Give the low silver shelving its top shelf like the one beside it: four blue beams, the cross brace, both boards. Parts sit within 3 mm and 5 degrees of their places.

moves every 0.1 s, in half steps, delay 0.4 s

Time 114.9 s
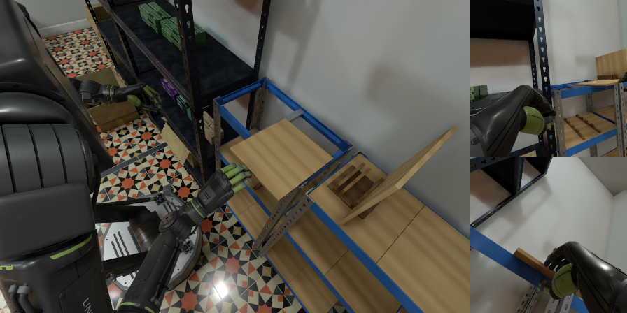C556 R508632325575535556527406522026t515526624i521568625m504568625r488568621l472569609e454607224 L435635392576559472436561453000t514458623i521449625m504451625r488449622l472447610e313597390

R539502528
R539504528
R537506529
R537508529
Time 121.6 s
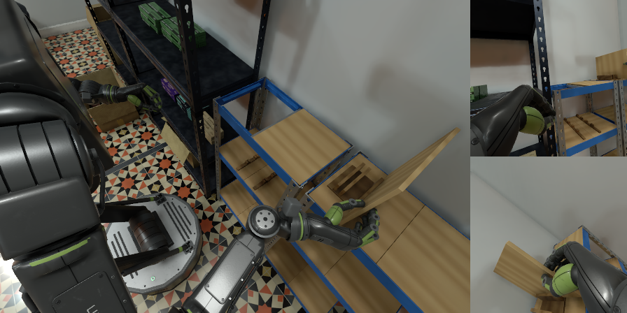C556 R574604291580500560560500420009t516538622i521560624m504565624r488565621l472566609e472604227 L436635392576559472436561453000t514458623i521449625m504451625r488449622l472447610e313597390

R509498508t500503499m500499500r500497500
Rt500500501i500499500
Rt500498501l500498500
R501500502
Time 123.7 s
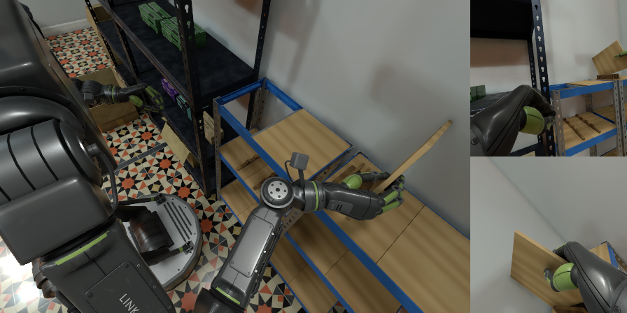C556 R577589301582502557555472421003t517551618i522571628m503567628r487564624l470561610e483602232 L438635391575560472435561454000t514458623i521449625m504451625r488449622l472447610e314597390

R483494513t503515491
Rt503516490i502467488m502482492
Ri502466488r502490496 L498498501
R483494513t503518489
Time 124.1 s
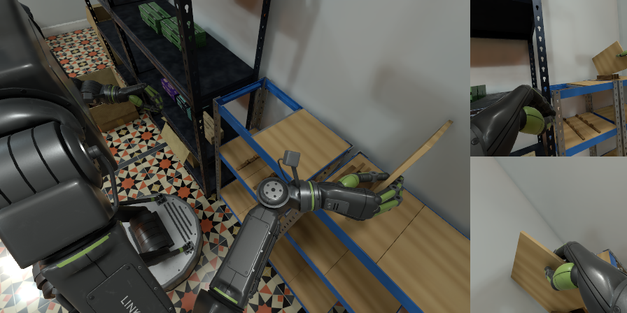C556 R576588301584502555552466422002t516553618i518571628m503568628r486564623l470560610e483602232 L436635392576559472435561454000t514458623i521449625m504451625r488449622l472447610e314596391

R485494513t502519488i500465487m502482492
R487496512t503520487
R489496512
R489494512t502522485i499465486m500482492r501492497
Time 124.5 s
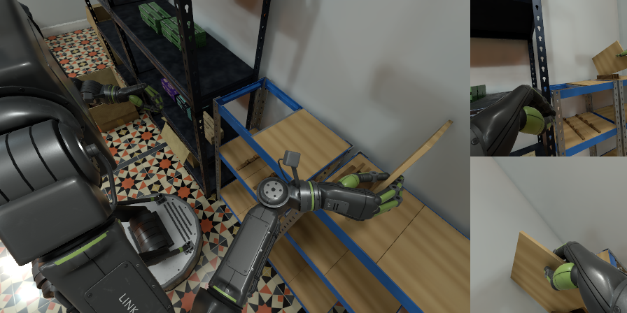C556 R576588301584501555552466422001t517553618i519571628m503567627r487563623l471560609e483602232 L437635392576559472435561454000t514458623i521449625m504451625r488449622l472447610e314597390

R488494510
R490494509t502524484i499465486m500482492
R492496509
R493498506
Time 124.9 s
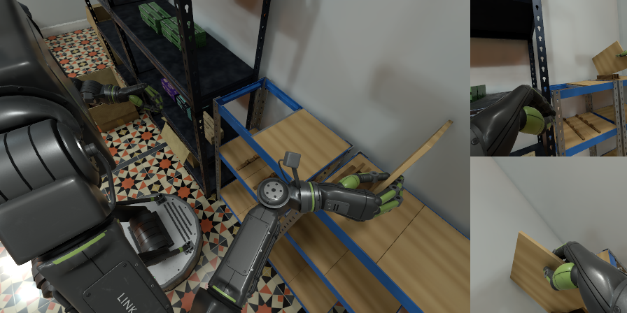C556 R576588300584501555552467421001t519552619i522570628m505566627r487562622l472559609e483602232 L437635392576559472435561454000t514458623i521449625m504451625r488449622l472447610e314597390

R495498505501496502500
R498498501505496505500
R503496495509494508500
R511498487513492511500t503526482m502484493l500499500
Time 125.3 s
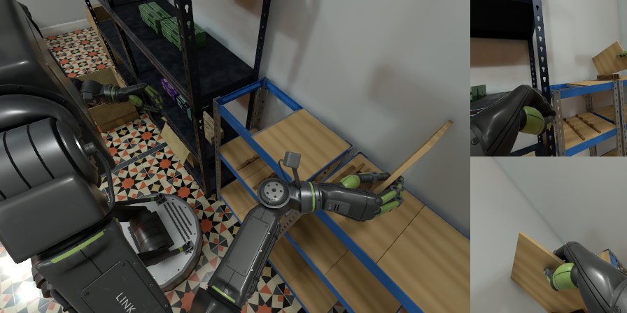C556 R576588300583501555552466422001t518551619i519569627m503565627r487562622l472558609e483602232 L437635392576559472435561454000t514458623i521449625m504451625r488449622l472447610e314597390

R513504482515492510500i500468487m502485493
R512516482518494503500t503529481i500470488m502486494r500495498l499499500
R508524485517496493500
R502534493515498487500t502529480r500496499l501498500
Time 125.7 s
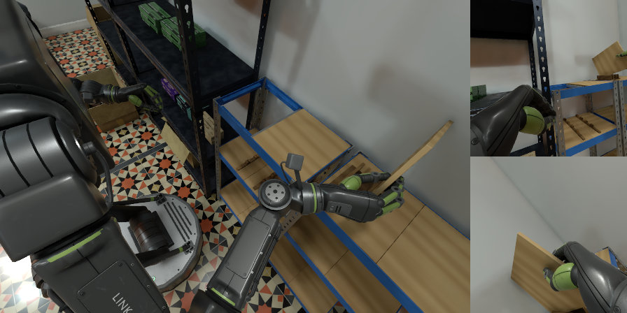C556 R577588300582501557555470422001t518549620i520567627m503564627r488561622l472558609e482600231 L436635392576559472436561454000t514458623i521449625m504451625r488449622l472447610e314597390

R502542499515500485500e479542527
R502548501515498485500
R507550504513498486500t500530479m500488494l501498500
R510548505510498491500
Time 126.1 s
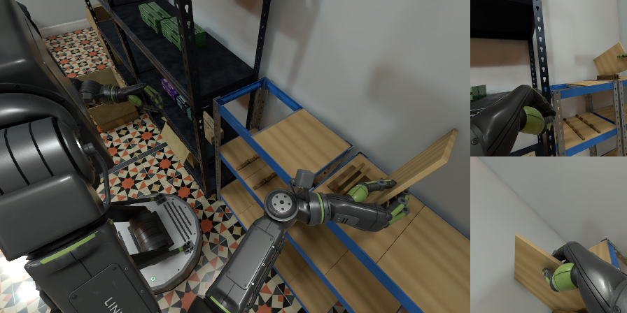C556 R579590296580495560558480421001t520548620i520566627m504563626r487559621l471557609e480601230 L436635392576559472436561454000t514458623i521449625m504451625r488449622l472447610e314598390

R512546507509498493500t499528482i500469486m500486493r501495498
R514540506507498496500m500486494l500501500
R515534508
R512522507502496501500
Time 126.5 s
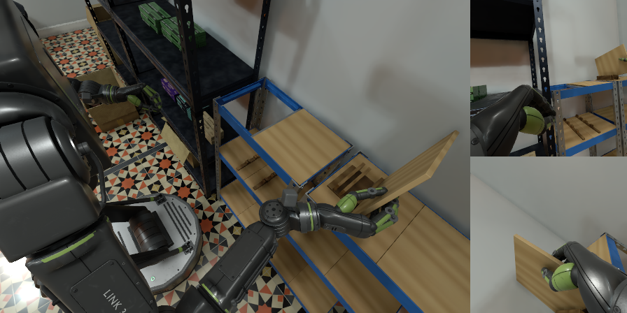C556 R577595295578478559555480419001t523548620i520565627m505562626r487558621l473555609e476610235 L436635392576559472436561454000t514458623i521449625m504451625r488449622l472447610e314598390

hold
R510520507l500499499
hold
hold
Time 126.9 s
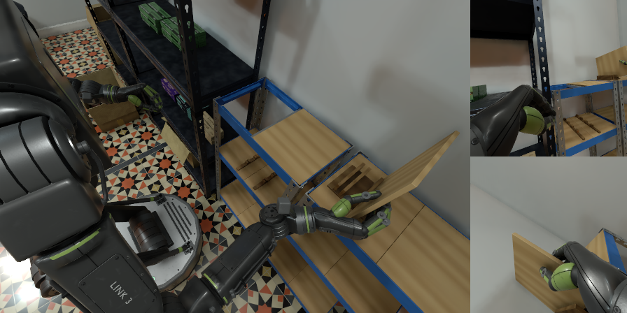C556 R578600295576470557554480418000t526547620i520564626m504561625r488557621l473555609e475613239 L436635392576559472436561454000t514458623i521449625m504451625r488449622l472447610e314598390

hold
R505514509
R497512511
R490508507501498504500
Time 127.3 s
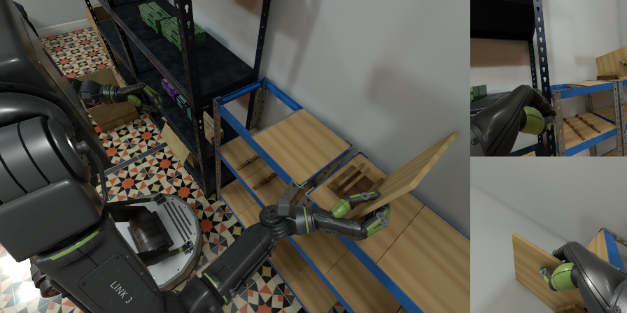C556 R577601295576469558554480418000t526547620i520564626m504560625r488557621l473554608e475613240 L436635392576559472436561454000t514458623i521449625m504451625r488449622l472447610e314598390

R482508501
R480510497
R484506496
R487504499
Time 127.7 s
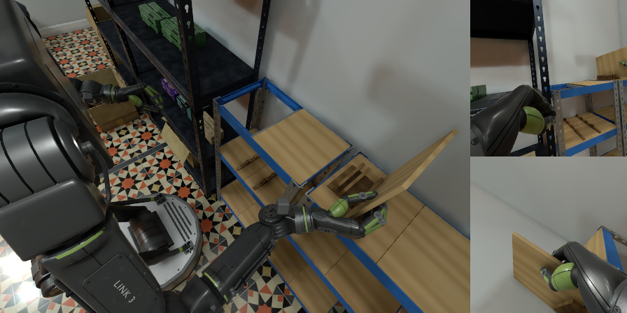C556 R577602296576471558555481419000t525547620i520564626m504561626r488558621l473555608e475614240 L437635392576559472436561454000t514458623i521449625m504451625r488449622l472447610e314598390

R492502500
hold
R495502504
Rt499529481i500471488m501486493r500494498
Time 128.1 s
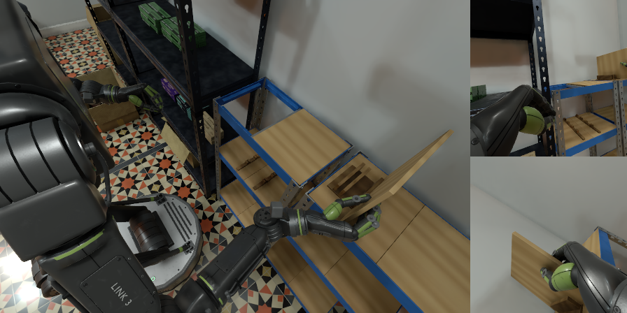C556 R575604294576471558555481419001t524547620i520564626m504562626r488559621l472556609e472614238 L437635392576559472436561454000t514458623i521449625m504451625r488449622l472447610e314597390

hold
Rt499523487i500478492m500489495r500495498
R497504505t500508496i501492498m500496498r501499499l500499500
Rt500499500i501501500m500501500r501501500l500501500
